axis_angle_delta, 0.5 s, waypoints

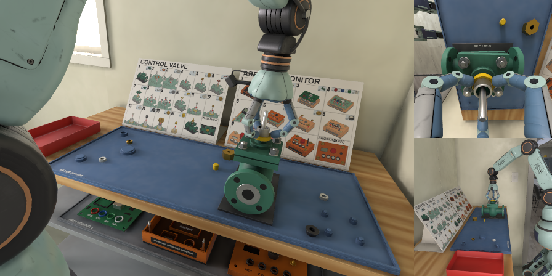R 410 -198 1031, 0 0 -100, 87 -50 0, 35, tips 0 -26 133, 22 13 132, -22 12 132. Base. Camera -106 -242 1238, 86 30 -41, 36 -93 6

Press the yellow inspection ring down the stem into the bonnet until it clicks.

position: 0.0 0.0 -1.8; gripper: 2.0; thumb: 0.0 0.8 -0.4; index: -1.1 -0.7 -0.7; middle: 1.1 -0.5 -0.6
